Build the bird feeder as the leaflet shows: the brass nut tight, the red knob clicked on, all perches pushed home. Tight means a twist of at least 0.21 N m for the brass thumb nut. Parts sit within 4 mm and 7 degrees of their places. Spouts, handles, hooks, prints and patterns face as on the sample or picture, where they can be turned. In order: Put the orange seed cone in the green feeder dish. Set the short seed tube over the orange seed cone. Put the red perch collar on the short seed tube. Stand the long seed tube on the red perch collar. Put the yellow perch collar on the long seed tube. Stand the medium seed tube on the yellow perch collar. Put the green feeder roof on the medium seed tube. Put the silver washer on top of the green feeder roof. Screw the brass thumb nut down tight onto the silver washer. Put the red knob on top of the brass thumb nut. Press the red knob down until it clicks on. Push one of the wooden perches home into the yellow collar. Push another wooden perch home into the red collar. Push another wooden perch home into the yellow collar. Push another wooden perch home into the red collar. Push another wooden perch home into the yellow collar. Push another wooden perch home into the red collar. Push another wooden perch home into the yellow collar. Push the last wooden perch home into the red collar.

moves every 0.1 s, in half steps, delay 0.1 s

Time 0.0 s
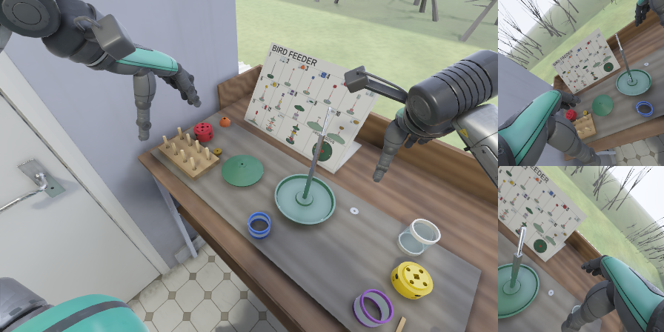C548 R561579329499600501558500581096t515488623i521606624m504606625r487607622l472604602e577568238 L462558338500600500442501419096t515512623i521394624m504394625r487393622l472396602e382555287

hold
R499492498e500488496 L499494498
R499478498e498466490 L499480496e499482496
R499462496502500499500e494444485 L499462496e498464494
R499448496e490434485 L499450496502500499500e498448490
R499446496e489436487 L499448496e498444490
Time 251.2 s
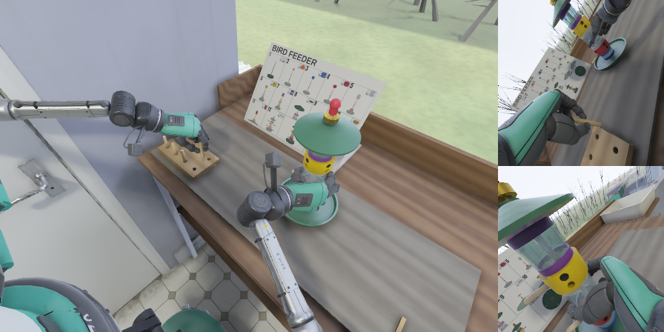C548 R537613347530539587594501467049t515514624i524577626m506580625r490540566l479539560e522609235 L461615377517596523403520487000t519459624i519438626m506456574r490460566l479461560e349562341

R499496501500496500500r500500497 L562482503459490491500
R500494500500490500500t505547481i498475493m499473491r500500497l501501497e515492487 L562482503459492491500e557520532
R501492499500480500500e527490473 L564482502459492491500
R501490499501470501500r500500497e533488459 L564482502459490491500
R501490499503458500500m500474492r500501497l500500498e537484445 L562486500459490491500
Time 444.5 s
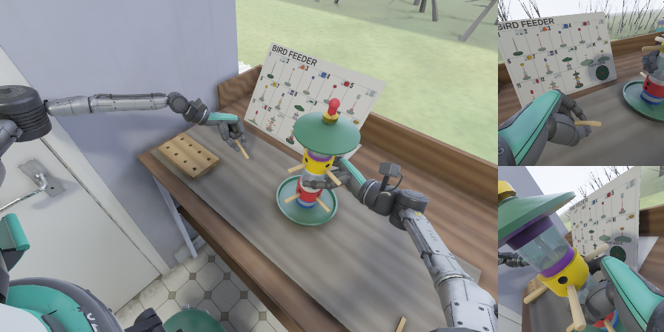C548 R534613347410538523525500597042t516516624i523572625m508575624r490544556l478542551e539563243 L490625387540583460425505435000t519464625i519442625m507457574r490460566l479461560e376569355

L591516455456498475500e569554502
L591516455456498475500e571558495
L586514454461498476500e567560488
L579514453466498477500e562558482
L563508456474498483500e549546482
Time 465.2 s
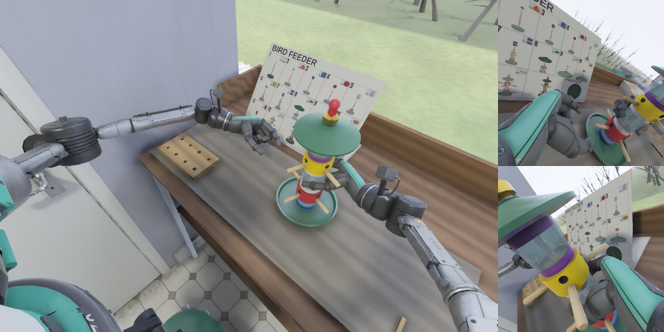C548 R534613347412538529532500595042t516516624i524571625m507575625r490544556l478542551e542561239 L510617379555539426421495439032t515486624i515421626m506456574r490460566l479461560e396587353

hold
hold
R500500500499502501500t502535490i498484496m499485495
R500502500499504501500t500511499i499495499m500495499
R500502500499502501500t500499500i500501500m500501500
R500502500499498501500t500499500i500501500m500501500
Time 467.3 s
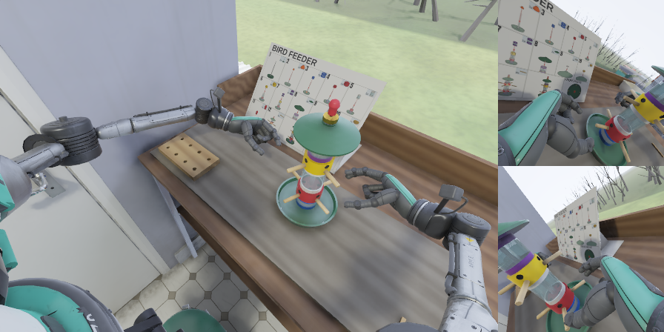C548 R559616337412538529531500595080t515499624i524594626m506595625r490541566l478539559e535576248 L510617379555539426421495439032t515486624i515421626m506456574r490460566l479461560e396587353

hold
hold
R500500500
hold
hold
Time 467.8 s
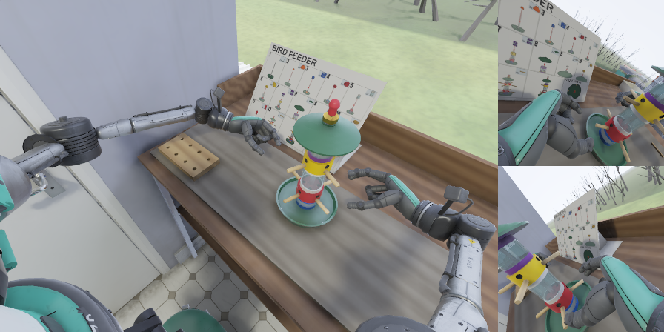C548 R560616337412538529531500595080t515500624i524594626m506595625r490540566l478539559e534578249 L510617379555539426421495439032t515486624i515421626m506456574r490460566l479461560e396587353

hold
hold
hold
hold
hold
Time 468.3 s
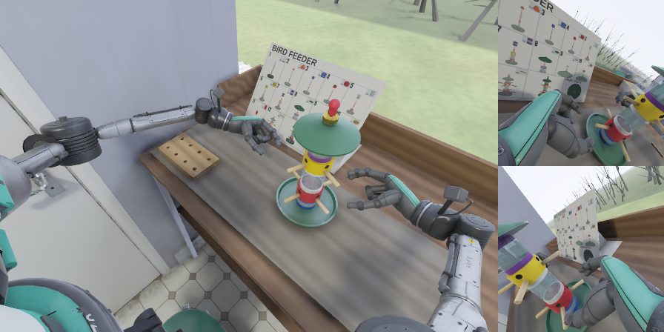C548 R560616337412538529531500595080t515500624i524594626m506595625r490540566l478539559e534578249 L510617379555539426421495439032t515486624i515421626m506456574r490460566l479461560e396587353

done
